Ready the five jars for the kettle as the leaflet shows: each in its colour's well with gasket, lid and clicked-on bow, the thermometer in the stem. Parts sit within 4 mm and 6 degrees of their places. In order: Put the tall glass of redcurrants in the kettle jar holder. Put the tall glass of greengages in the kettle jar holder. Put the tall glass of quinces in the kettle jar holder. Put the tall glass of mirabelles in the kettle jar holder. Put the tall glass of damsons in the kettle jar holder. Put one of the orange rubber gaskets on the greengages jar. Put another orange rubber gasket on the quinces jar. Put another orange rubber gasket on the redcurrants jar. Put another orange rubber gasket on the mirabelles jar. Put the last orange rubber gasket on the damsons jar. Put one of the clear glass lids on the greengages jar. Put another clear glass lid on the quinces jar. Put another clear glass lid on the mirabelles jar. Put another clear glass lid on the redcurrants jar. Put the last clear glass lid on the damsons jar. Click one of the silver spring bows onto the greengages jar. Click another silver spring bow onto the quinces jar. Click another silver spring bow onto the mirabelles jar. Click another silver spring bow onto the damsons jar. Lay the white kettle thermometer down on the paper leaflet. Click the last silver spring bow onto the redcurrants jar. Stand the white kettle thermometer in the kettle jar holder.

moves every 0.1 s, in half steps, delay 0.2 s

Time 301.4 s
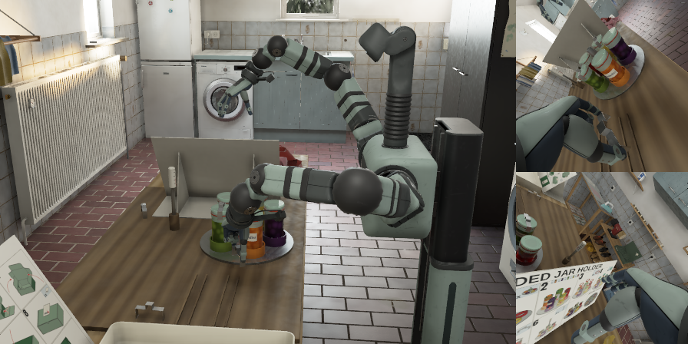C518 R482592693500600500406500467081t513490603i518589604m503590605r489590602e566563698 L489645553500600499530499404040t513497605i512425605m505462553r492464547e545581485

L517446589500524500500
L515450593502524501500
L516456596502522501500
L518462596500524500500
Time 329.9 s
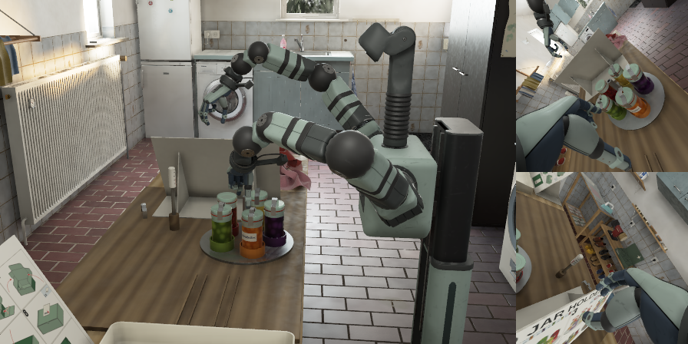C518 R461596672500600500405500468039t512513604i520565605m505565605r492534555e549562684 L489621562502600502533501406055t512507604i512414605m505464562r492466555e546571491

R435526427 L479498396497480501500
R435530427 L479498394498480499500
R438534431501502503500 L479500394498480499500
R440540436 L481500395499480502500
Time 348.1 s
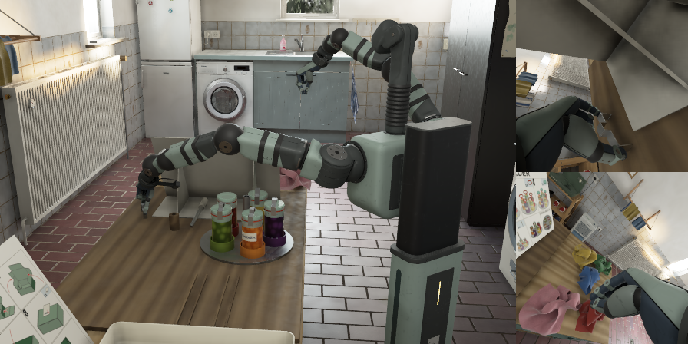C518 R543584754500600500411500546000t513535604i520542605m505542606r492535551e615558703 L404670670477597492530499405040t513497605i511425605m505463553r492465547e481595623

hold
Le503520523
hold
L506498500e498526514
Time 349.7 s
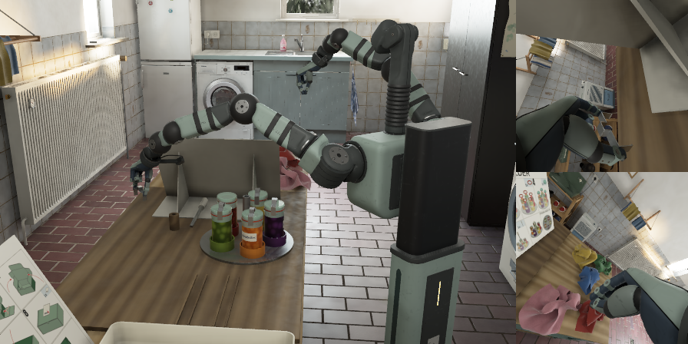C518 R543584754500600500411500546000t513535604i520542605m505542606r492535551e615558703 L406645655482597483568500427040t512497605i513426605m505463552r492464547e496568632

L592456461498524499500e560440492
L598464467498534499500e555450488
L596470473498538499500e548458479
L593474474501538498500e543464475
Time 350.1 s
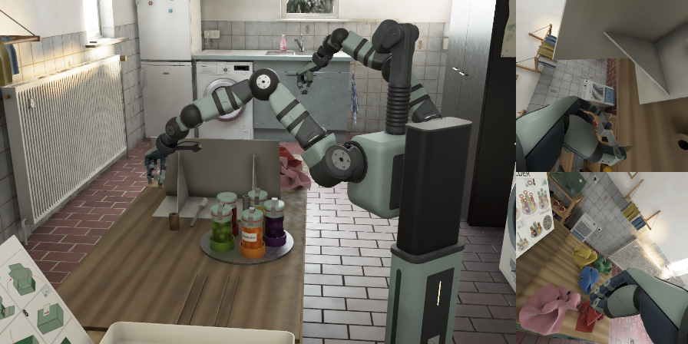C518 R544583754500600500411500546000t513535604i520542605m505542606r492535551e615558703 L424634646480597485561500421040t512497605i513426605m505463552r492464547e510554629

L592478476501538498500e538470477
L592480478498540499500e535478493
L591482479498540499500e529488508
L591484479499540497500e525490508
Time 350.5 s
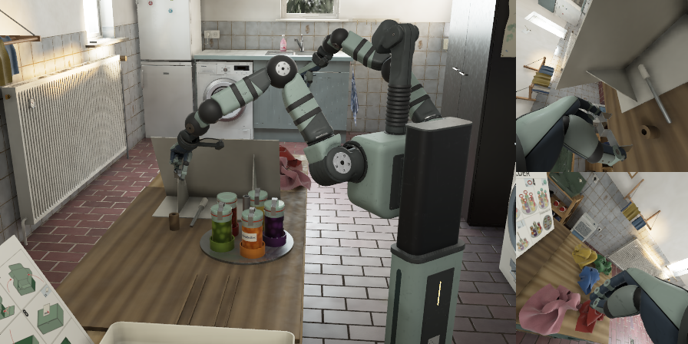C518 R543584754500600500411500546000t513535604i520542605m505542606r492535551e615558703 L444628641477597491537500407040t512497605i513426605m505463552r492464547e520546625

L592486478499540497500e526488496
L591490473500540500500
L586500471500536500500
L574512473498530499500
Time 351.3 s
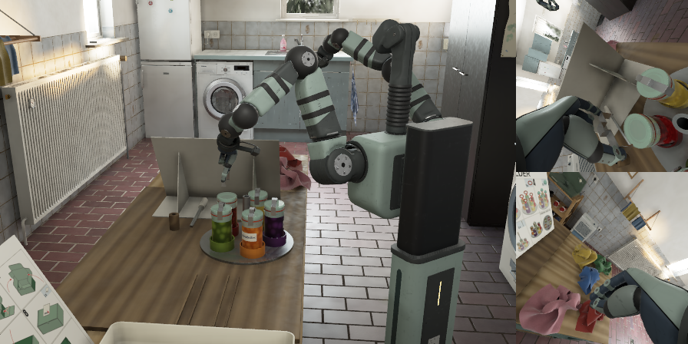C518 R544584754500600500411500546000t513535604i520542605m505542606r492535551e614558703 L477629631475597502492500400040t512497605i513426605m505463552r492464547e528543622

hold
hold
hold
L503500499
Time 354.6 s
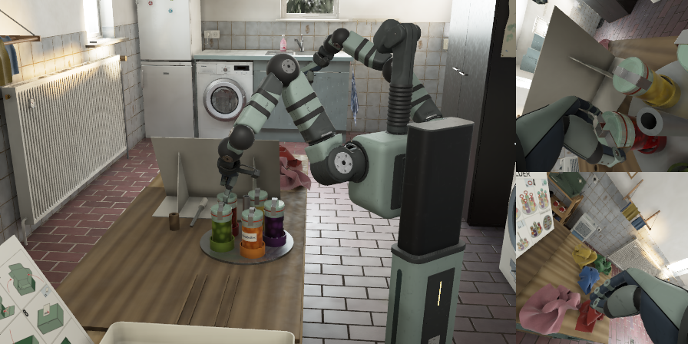C518 R544584754500600500411500546000t513535604i520542605m505542606r492535551e614558704 L477643631479598503492501400041t511498604i512426605m505463552r492464547e516548622

hold
L501510498
L501504498
L501498498
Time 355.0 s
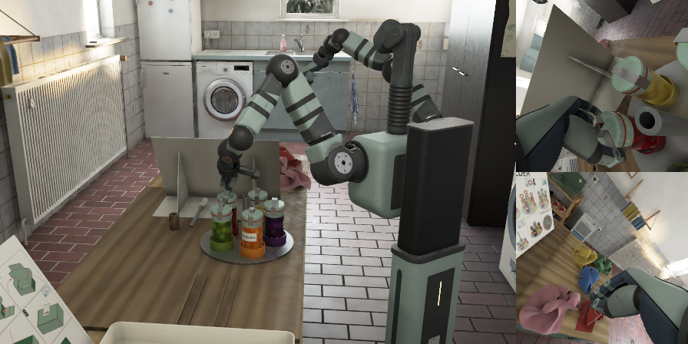C518 R544584754500600500411500546000t513535604i520542605m505542606r492535551e614558704 L477644631479598502492501400041t510498604i512426605m505463552r492464547e516548622

L501490498
L502488496
L503486497
Lt501466495
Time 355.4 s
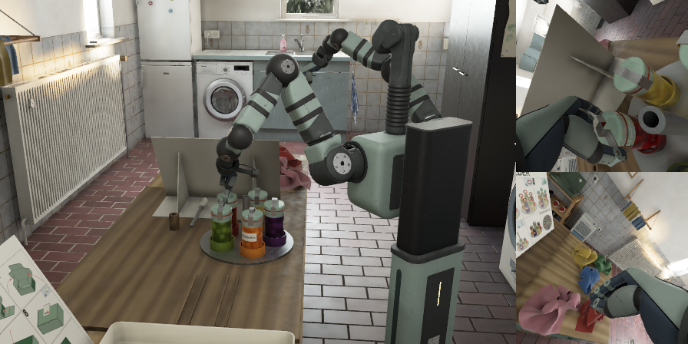C518 R543584754500600500411500546000t513535604i520542605m505542606r492535551e614558703 L476643631481598502492501400041t512498604i514426605m505463552r492464547e517547621

hold
hold
hold
L502500501
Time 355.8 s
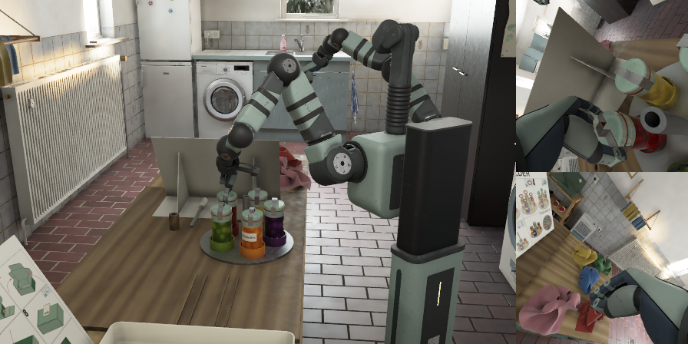C518 R544584754500600500411500546000t513535604i520542605m505542606r492535551e615558703 L477642631480598502492501400041t512498604i514426605m505463552r492464547e518547621

L502502501
L500502500
L500502500
L503500499
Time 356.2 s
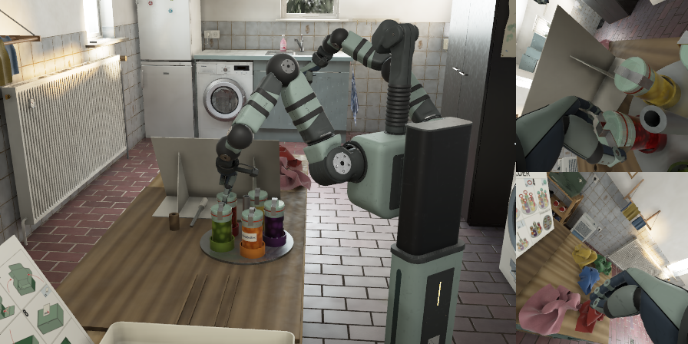C518 R543584754500600500411500546000t513535604i520542605m505542606r492535551e615558703 L476643631480598502492501400041t511498604i514426605m505463552r492464547e517547621

hold
hold
hold
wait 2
L502500501
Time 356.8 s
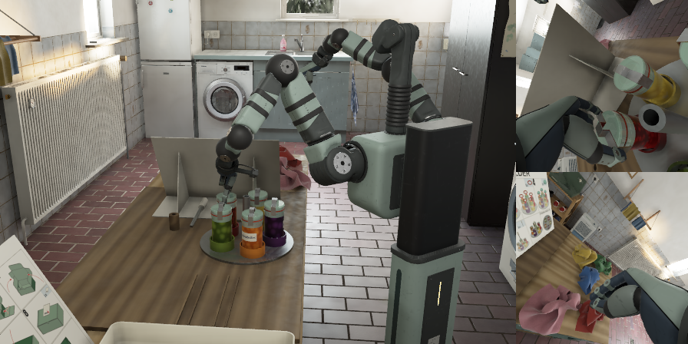C518 R544584754500600500411500546000t513535604i520542605m505542606r492535551e614558703 L476643631480598502492501400041t511498604i514426605m505463552r492464547e517547621

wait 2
Lt503474498i501524497
Lt501491500i500508500
Lt500501500i500499500
hold
Li500499500
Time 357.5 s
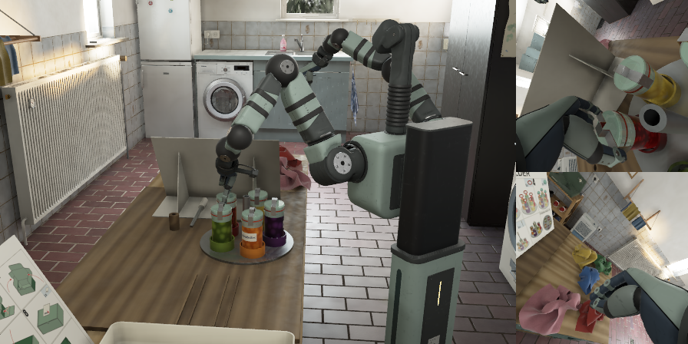C518 R544584754500600500411500546000t513535604i520542605m505542606r492535551e614558703 L476643631480598502492501400043t511499604i514425605m505463552r492464547e517547622

Lt499500500
Lt499502500i500497500
Lt500505500i500493500m500501503r500501502
Lt501508500i500491500m500500505r500502505
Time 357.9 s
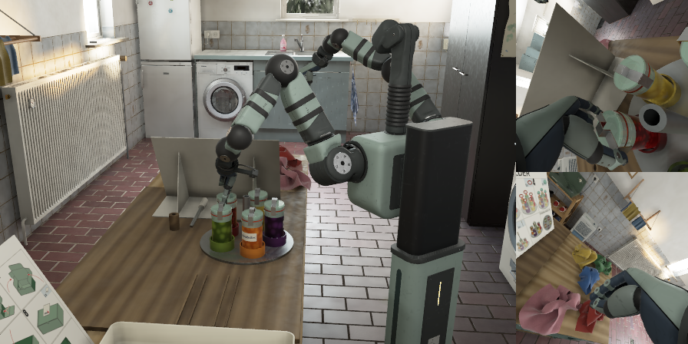C518 R543584754500600500411500546000t513535604i520542605m505542606r492535551e614558703 L476643631480598502492501400046t511502604i514424605m505463552r492464547e517547622

L503498499t501504500i499493500m500500505r500502506
Lm500500505r500502505
Lt501498501m500500505r500501504
L503496499r500500503
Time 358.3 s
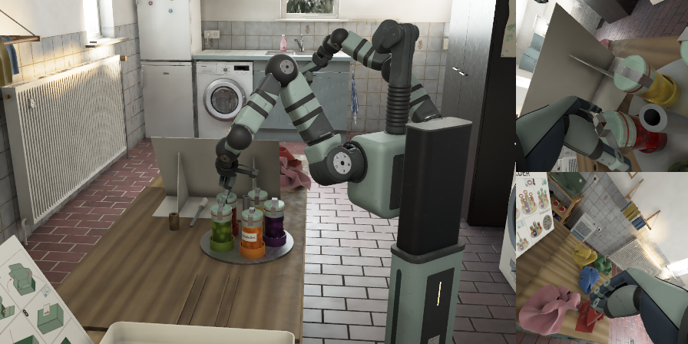C518 R544584754500600500411500546000t513535604i520542605m505542606r492535551e614558703 L476643631480598502492501400056t512508604i513415605m505463558r492466552e517547622

L503486499m500500503e505500509
L503474499500502500500
L500464500500508500500
L499458502498514499500
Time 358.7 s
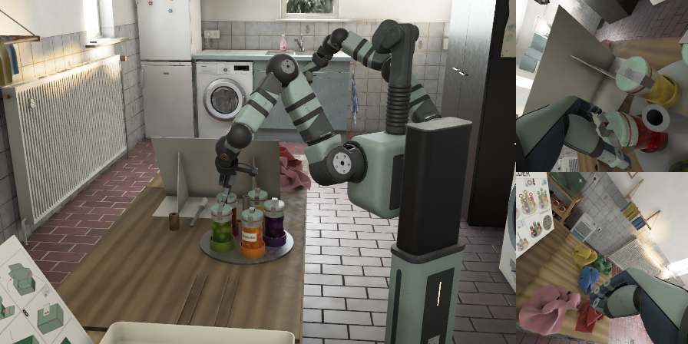C518 R543584754500600500411500546000t513535604i520542605m505542606r492535551e614558703 L476641631480598502491501400054t513506604i513416605m505463562r492466555e518547622

L494466504499524497500
L487478510500532496500
L482492512498536495500
L479500515497536497500e464516478
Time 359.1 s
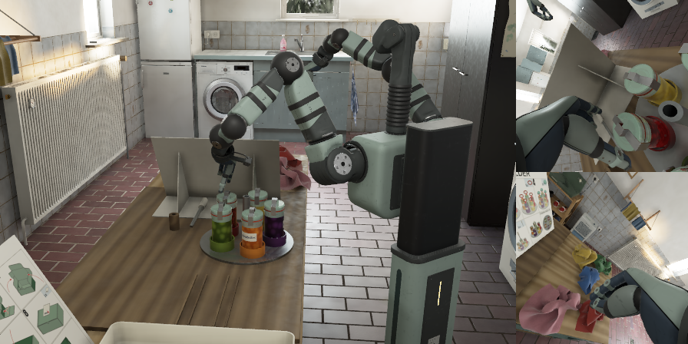C518 R544584754500600500411500546000t513535604i520542605m505542606r492535551e614558703 L474634633483598505474501403054t513506605i513416605m505463562r492466555e518546619

L479506515499536497500e462518471
L480506516499536497500e458524476
L480510518497536497500
L477512519497536497500e452534484
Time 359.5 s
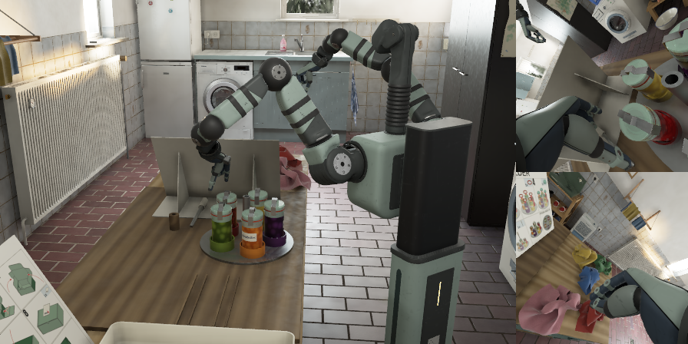C518 R543584754500600500411500546000t513535604i520542605m505542606r492535551e615558704 L469635636488599508448500415054t513506605i513416605m505463562r492466555e510550614

L477514519497536497500e454536476
L478516517496536498500e453542483
L478516517496536498500e453548487
L477516519496536498500e452552484
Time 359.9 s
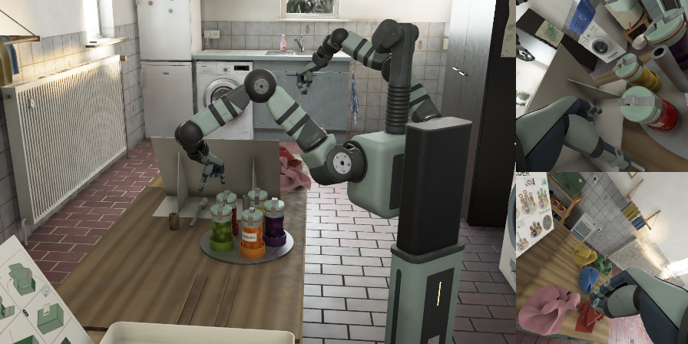C518 R543584754500600500411500546000t513535604i520542605m505542606r492535551e615558704 L464638640493599508426500432054t513506604i513416605m505463562r492466555e500558610

L477520519496536498500e453558487
L479520519496536498500e455564494
L479522519496536498500e456568501
L477524519496536500500e460568507
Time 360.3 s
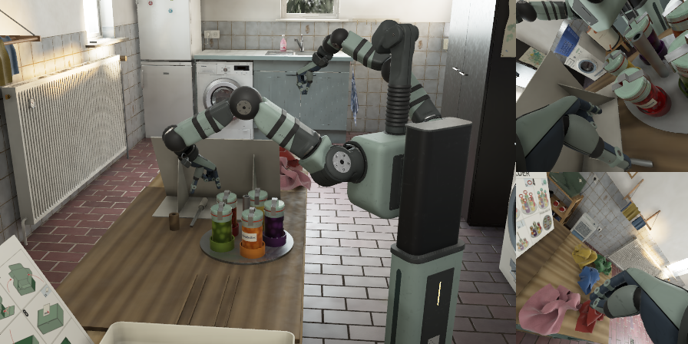C518 R543584754500600500411500546000t513535604i520542605m505542606r492535551e614558703 L458643645497600506410500456054t513506604i513416605m505463562r492466555e490571608

L477524519496536500500e466566514
L479526519496536498500e474562526
L479530519496536500500e478560536
L482534518496536500500e485556546
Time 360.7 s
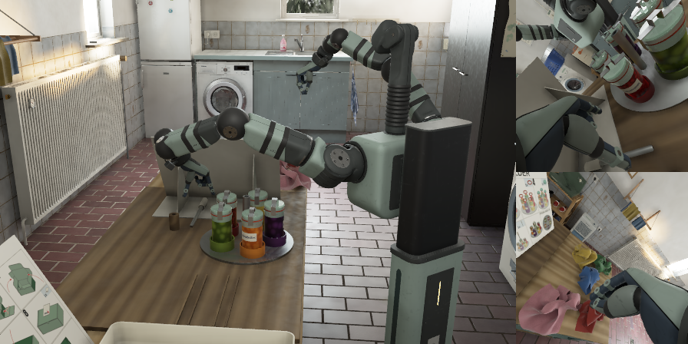C518 R543584754500600500411500546000t513535604i520542605m505542606r492535551e615558704 L452649649500600504402500482054t513506604i513416605m505463562r492466555e483584610

L485538515496532500500
L488540514497526501500
L492536510499518502500
L498530504499512502500
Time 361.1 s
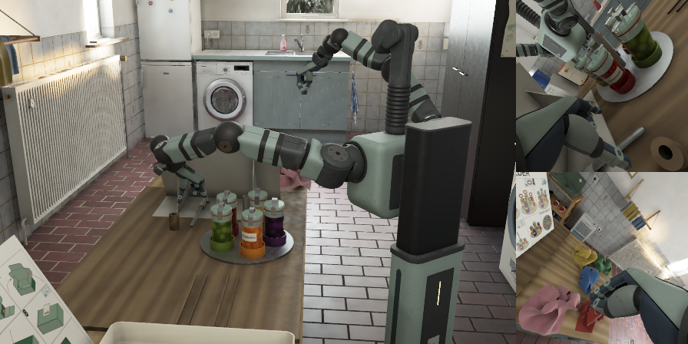C518 R543584754500600500411500546000t513535604i520542605m505542606r492535551e615558703 L448658652501600500400501507054t513506604i513416605m505463562r492466555e480595620

L502520501499508502500
L503512499
hold
hold
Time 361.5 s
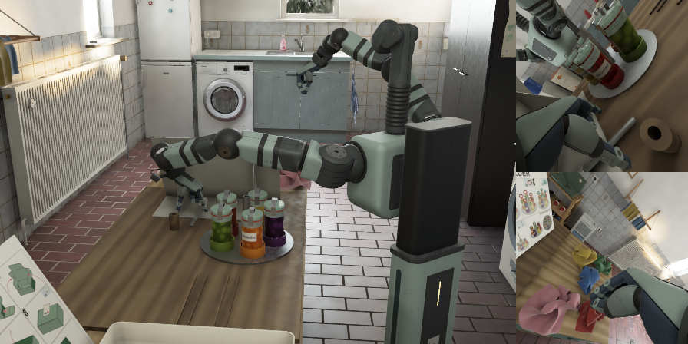C518 R543584754500600500411500546000t513535604i520542605m505542606r492535551e615558703 L447663653500600500401500513054t513506604i513416605m505463562r492466555e480599623

hold
hold
hold
L507496499
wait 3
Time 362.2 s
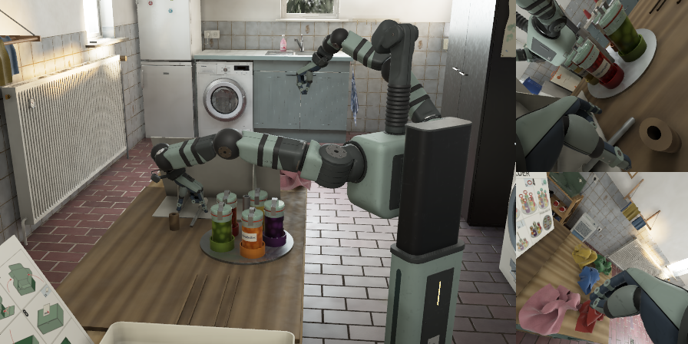C518 R543584754500600500411500546000t513535604i520542605m505542606r492535551e615558703 L447663653500600500401500513054t513506604i513416605m505463562r492466555e480599623

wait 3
L505506498t500497500i500502500
L505516498t500493500i500506500
L505522498t500490500i500508500
L505522498498500499500t500489500i500506499
L505520498t500489500
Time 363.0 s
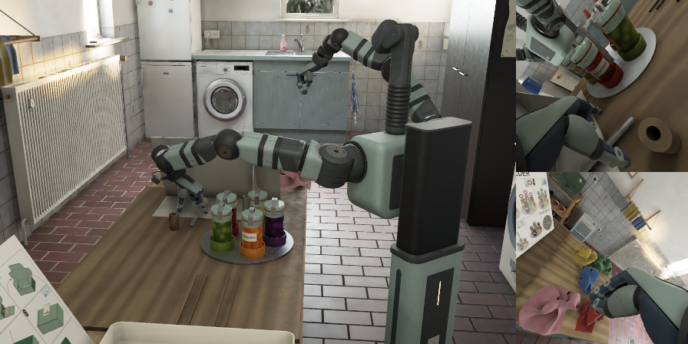C518 R544584754500600500411500546000t513535604i520542605m505542606r492535551e615558703 L448666653500600500401500513046t513502605i513422607m505463562r492466555e480601623

L504518500t500489500i500504499
L504514500t500490500i500507500
L505512498t500493500i500510500
L503510497502500501500t500499500i500509500
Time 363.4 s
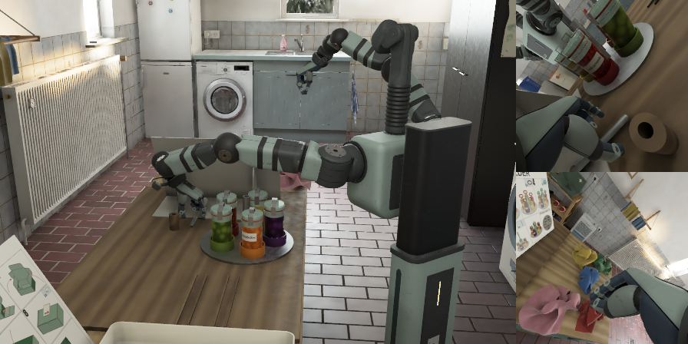C518 R543584754500600500411500546000t513535604i520542605m505542606r492535551e615558703 L448670653501600499401501513031t513489605i513428606m505463562r492466555e480603624

L503506499t500498500i500504500
L504504500t500500499i500502500
L504502500t500492498i500508498m500500499r500500499
Lt500499500i500502500m500501500r500500501
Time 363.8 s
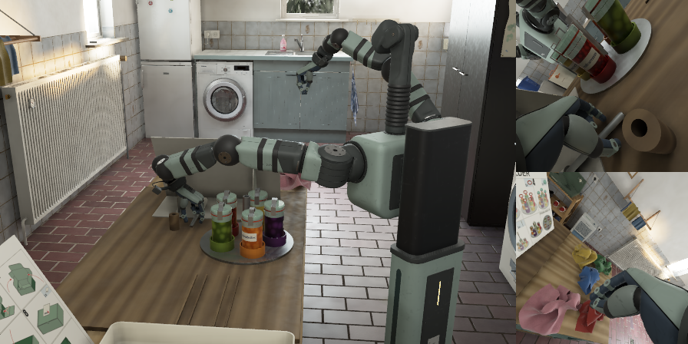C518 R543584754500600500411500546000t513535604i520542605m505542606r492535551e615558703 L448673653500600500401500513022t513484605i513437606m505463562r492466555e480605624

Lt500496500i500506499m500500499r499500500
Lt500502501i500497501m500500501r500500501
hold
Lt499500500i500500501
Lt500496500i500504500
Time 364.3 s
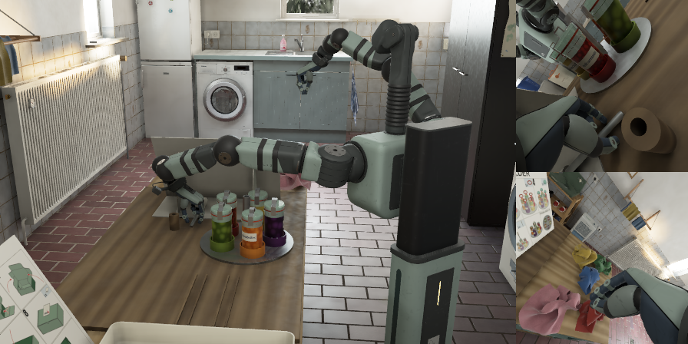C518 R543584754500600500411500546000t513535604i520542605m505542606r492535551e615558703 L448673653500600500401500513017t513482605i513440605m505464563r492466556e480605624

Lt500495500i500505500
Lt500495500i500506500
Lt500495500i500506500
Lt500496500i500507500
L503500499500500500500t500496500i501508499
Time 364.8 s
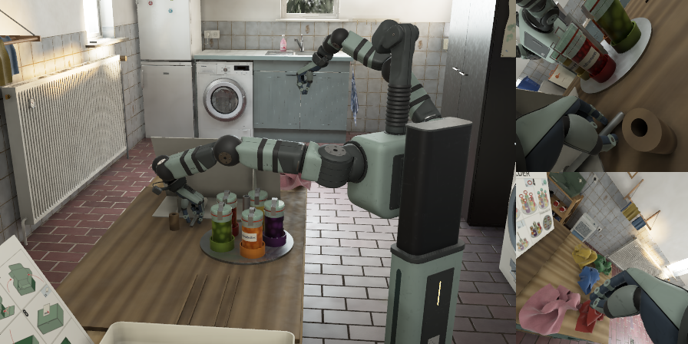C518 R544584754500600500411500546000t513535604i520542605m505542606r492535551e615558703 L448673653500600500401500513010t513476605i513444606m505464563r492466556e480605624

Lt500496500i501508499
Lt500496500i501507500
Li500503500
Lt500496499i500505498m500500499r500500499
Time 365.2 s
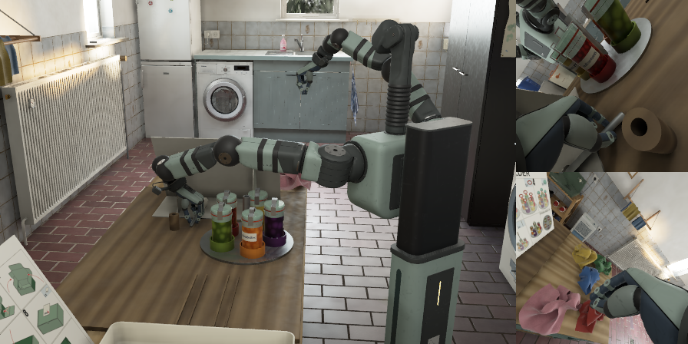C518 R544584754500600500411500546000t513535604i520542605m505542606r492535551e615558703 L448673653501600500401501513003t513472605i513451606m505464563r492466556e480605624

Lt501491497i502509496m500500497r500500497
Lt501487495i502513494
Lm500500497
Lt501487495i502513495m500500497r500500498
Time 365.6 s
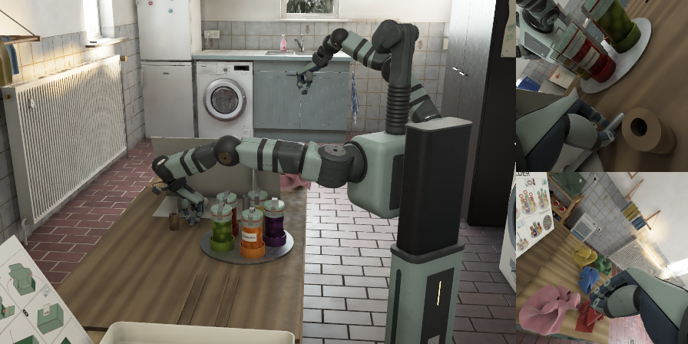C518 R543584754500600500411500546000t513535604i520542605m505542606r492535551e615558703 L448673653501600500401501513001t513471604i513452605m505463560r492466553e480605624

Lr500500498
Lt501487496m500500497r500500498
hold
L504496495m500500497r500500498
L506492492
L505488487
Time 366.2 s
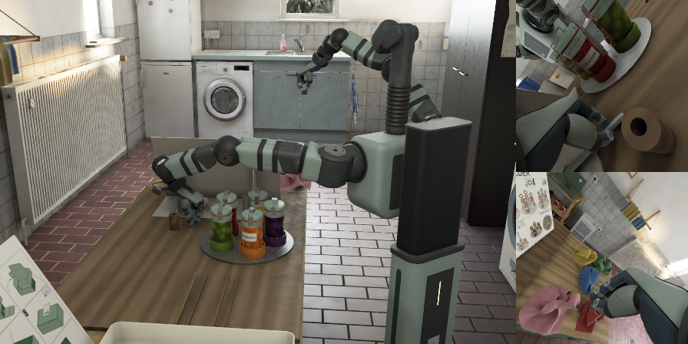C518 R543584754500600500411500546000t513535604i520542605m505542606r492535551e615558703 L448673653501600500401501513001t513471604i513452605m505463556r492466551e480605624

L507484483m500500498r500499498
L508480480
L508480475
L506486466
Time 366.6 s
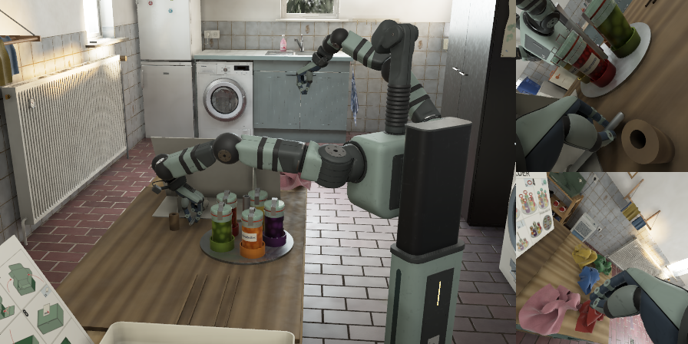C518 R543584754500600500411500546000t513535604i520542605m505542606r492535551e615558703 L448670649501600500401501513001t513471604i513452605m505463554r492465548e480601622

L504490458m500499499r500499499
L503494451
L501498446498498499500
L499498441
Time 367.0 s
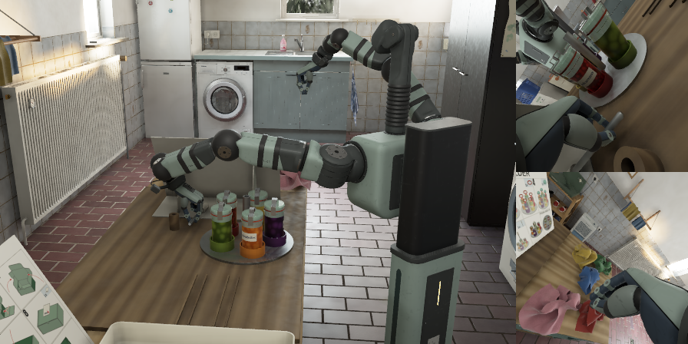C518 R543584754500600500411500546000t513535604i520542605m505542606r492535551e615558703 L449668641501600500401501513001t513471604i513452605m505462553r492464547e479598617

L498498436
L497498429497500501500e500494474
L495498424e502488475
L493496423497500501500e501494472
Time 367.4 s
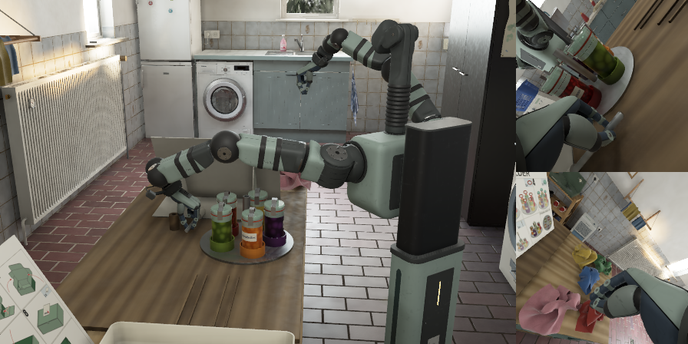C518 R543584754500600500411500546000t513535604i520542605m505542606r492535551e615558703 L447668627501600499401501512001t513471604i513452605m505462553r492464547e479597610

L492496421496500500500e501498472
L492498421496500500500e502500470
L493498423496500500500e502504470
L494498426e502502475
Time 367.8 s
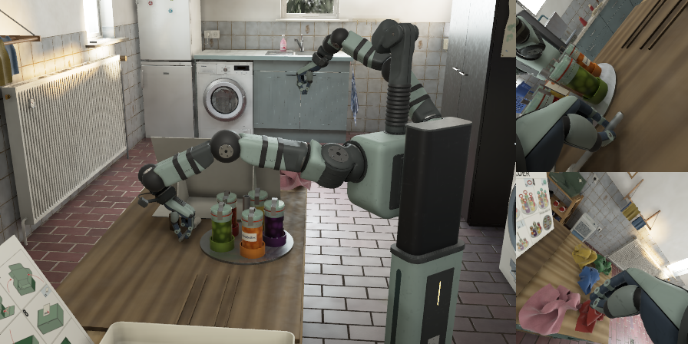C518 R544584754500600500411500546000t513535604i520542605m505542606r492535551e615558704 L445668609501600496401501512001t513471604i513452605m505462553r492464547e479596603

L497498429496500500500
L497496434495500502500
L498496438495500502500e502506479
L499498441496500500500e503504482
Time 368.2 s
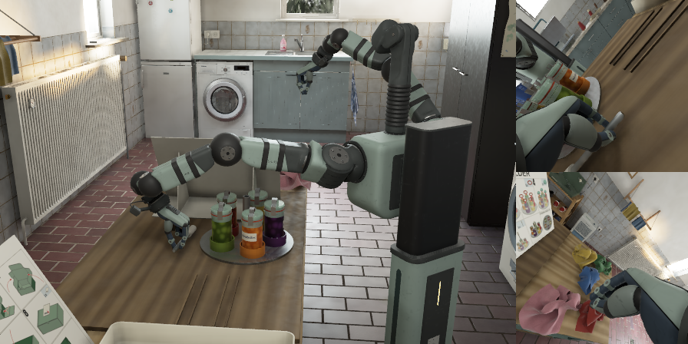C518 R544584754500600500411500546000t513535604i520542605m505542606r492535551e615558704 L443668594500600493401501511001t512471604i513452605m505462553r492464547e480597597

L500498444496500500500
L502500449496500500500
L500502454
L500506459497498501500e503510488
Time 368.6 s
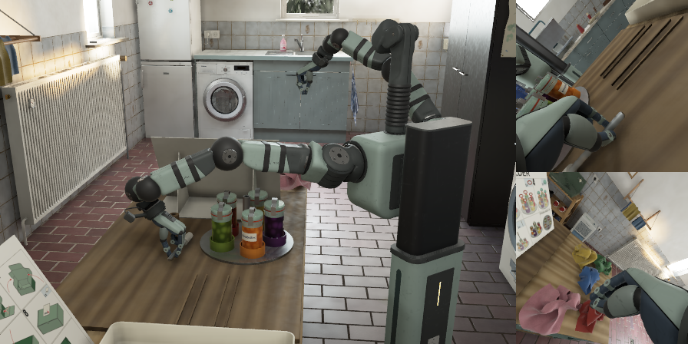C518 R544584754500600500411500546000t513535604i520542605m505542606r492535551e615558704 L442668581500600490401501511001t512471604i513452605m505462553r492464547e480599592

L501508461496498500500
L501506468
L502508470497500501500
L502508475497500503500
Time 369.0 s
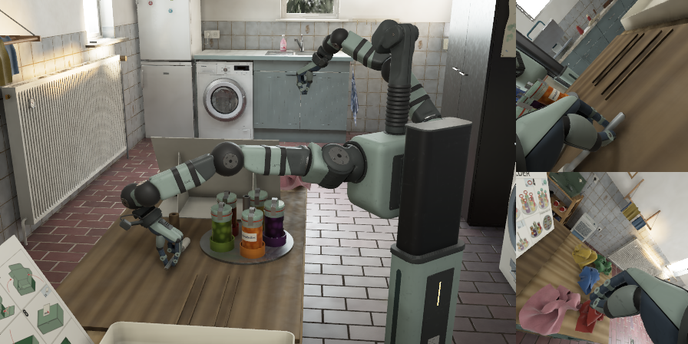C518 R543584754500600500411500546000t513535604i520542605m505542606r492535551e615558704 L442670573501599488401502510001t512471604i513452605m505462553r492464547e481602589

L502506479
L503504482
L504504486498500499500
L502502490
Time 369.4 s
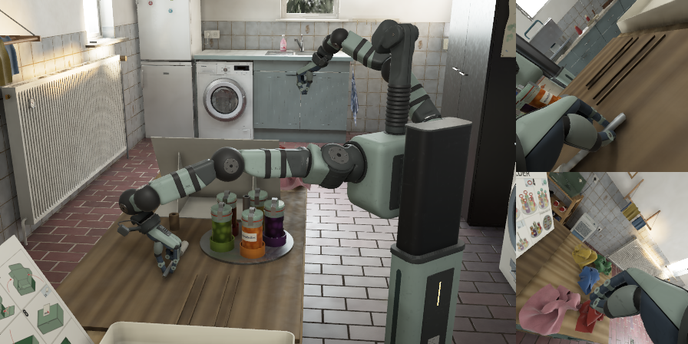C518 R543584754500600500411500546000t513535604i520542605m505542606r492535551e615558704 L441672568499599487401501510001t512471604i513452605m505462553r492464547e481604587

L503500493
L504500495
hold
hold
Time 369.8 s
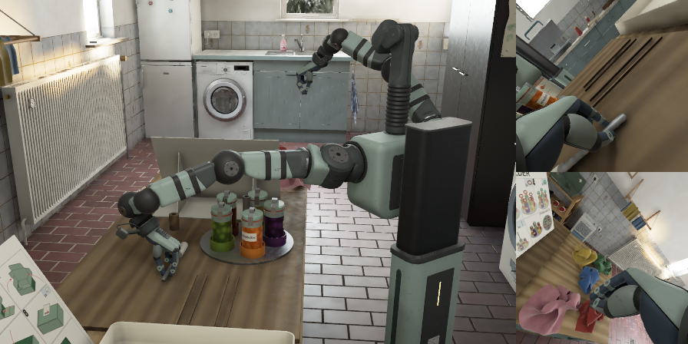C518 R543584754500600500411500546000t513535604i520542605m505542606r492535551e615558704 L441673566500599486401501510001t512471604i513452605m505462553r492464547e481605587

Lt502490497i502510497
Lt501497499i501503499
Lt500501500i500499500
hold
Lt500501500
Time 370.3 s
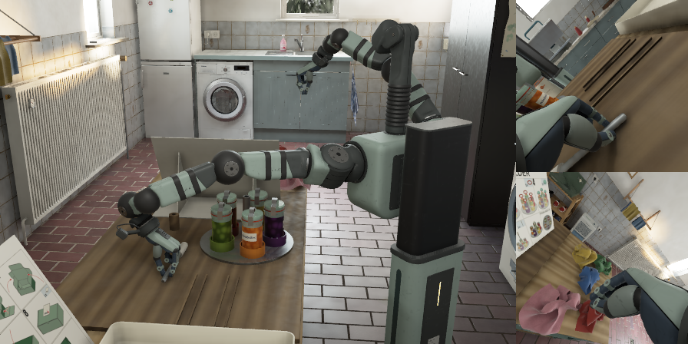C518 R544584754500600500411500546000t513535604i520542605m505542606r492535551e615558704 L441673566500599486401501510003t513472604i513450606m505462553r492464547e481605587

Lt500501500i500499500
Lt500503500i500497500
Lt500508500i499492499m500501502r500501502
Lt500512500i499487499m500500504r500501504
Lt500517500i499487500m500501507r500501505
Lt500515499i500492500m500501506r500501505
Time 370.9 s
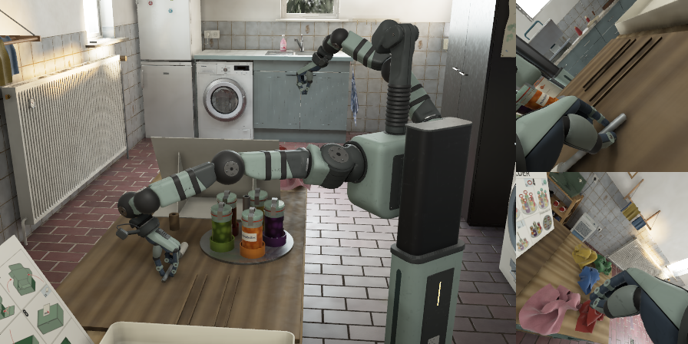C518 R544584754500600500411500546000t513535604i520542605m505542606r492535551e615558704 L441673566500599486401501510009t512476604i513446605m505463553r492465548e481605587

Lt500512499m500501505r500501504
L504496500t500505499m500500503r500501503
L504490500t500496501m500500502
L504482500t500493501r500500501
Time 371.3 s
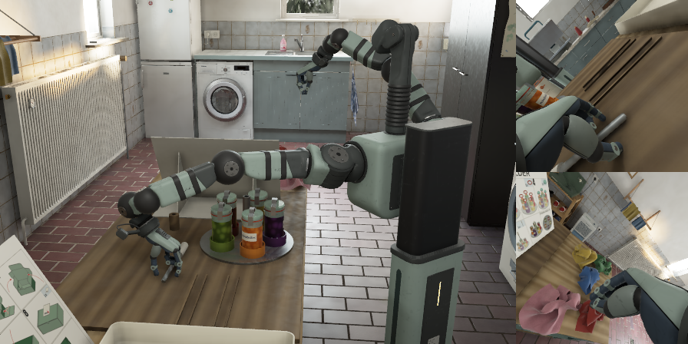C518 R543584754500600500411500546000t513535604i520542605m505542606r492535551e615558704 L441673566500599486401501510030t513492604i513436605m505464561r492466554e481605587

L504480500
L504480500t500496500
hold
L504494500
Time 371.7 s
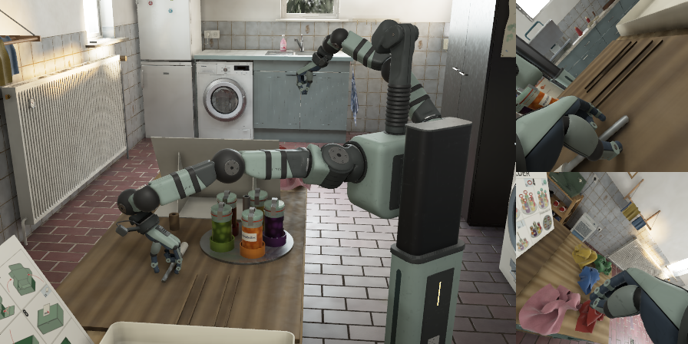C518 R544584754500600500411500546000t513535604i520542605m505542606r492535551e615558704 L441670566500599486401501510025t513487604i513436605m505464562r492466555e481604586

hold
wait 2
Lt500502501i500497501m500500504
Lt500510502i502489502m499496520
Lt500518500i504480500m499476537
